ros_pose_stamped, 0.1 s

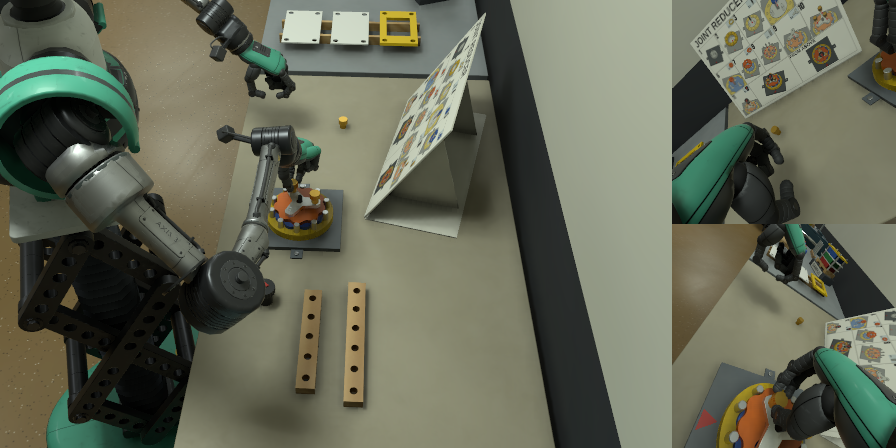R 374 -2 83, 1 2 -100, 58 81 2, 12, tips 14 32 124, 24 59 125, 6 60 124, -9 41 57, -21 41 52. L 396 257 99, 0 0 -100, -94 34 -1, 11, tips 17 -28 106, 17 -66 108, 6 -44 74, -10 -40 66, -21 -39 59. Base. Camera 141 -1041 1051, 21 67 -72, 95 -30 0
right_pose: {position: {x: 0.3739, y: -0.0022, z: 0.0828}, orientation: {x: 0.304, y: 0.953, z: 0.013, w: 0.001}}
right_gripper: {position: 0.0125}
right_thumb: {thumb_x: 0.0138, thumb_y: 0.0321, thumb_z: 0.1236}
right_index: {index_x: 0.0236, index_y: 0.0592, index_z: 0.1250}
right_middle: {middle_x: 0.0059, middle_y: 0.0600, middle_z: 0.1240}
right_ring: {ring_x: -0.0094, ring_y: 0.0407, ring_z: 0.0572}
right_little: {little_x: -0.0213, little_y: 0.0407, little_z: 0.0515}
left_pose: {position: {x: 0.3958, y: 0.2570, z: 0.0993}, orientation: {x: -0.575, y: 0.818, z: -0.002, w: 0.001}}
left_gripper: {position: 0.0111}
left_thumb: {thumb_x: 0.0171, thumb_y: -0.0284, thumb_z: 0.1061}
left_index: {index_x: 0.0175, index_y: -0.0655, index_z: 0.1077}
left_middle: {middle_x: 0.0061, middle_y: -0.0435, middle_z: 0.0741}
left_ring: {ring_x: -0.0099, ring_y: -0.0403, ring_z: 0.0658}
left_little: {little_x: -0.0209, little_y: -0.0395, little_z: 0.0592}
base: {forward: 0.0000, left: 0.0000, turn_left: 0.000}

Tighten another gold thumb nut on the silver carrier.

right_pose: {position: {x: 0.3754, y: -0.0018, z: 0.0834}, orientation: {x: 0.529, y: 0.848, z: 0.012, w: 0.008}}
right_gripper: {position: 0.0000}
right_thumb: {thumb_x: 0.0178, thumb_y: 0.0471, thumb_z: 0.1196}
right_index: {index_x: 0.0226, index_y: 0.0532, index_z: 0.1230}
right_middle: {middle_x: 0.0059, middle_y: 0.0560, middle_z: 0.1230}
right_ring: {ring_x: -0.0104, ring_y: 0.0412, ring_z: 0.0566}
right_little: {little_x: -0.0210, little_y: 0.0407, little_z: 0.0514}
left_pose: {position: {x: 0.3959, y: 0.2580, z: 0.0996}, orientation: {x: -0.576, y: 0.818, z: -0.003, w: 0.001}}
left_thumb: {thumb_x: 0.0180, thumb_y: -0.0283, thumb_z: 0.1063}
left_index: {index_x: 0.0175, index_y: -0.0658, index_z: 0.1075}
left_middle: {middle_x: 0.0061, middle_y: -0.0437, middle_z: 0.0736}
left_ring: {ring_x: -0.0099, ring_y: -0.0403, ring_z: 0.0656}
left_little: {little_x: -0.0211, little_y: -0.0391, little_z: 0.0592}
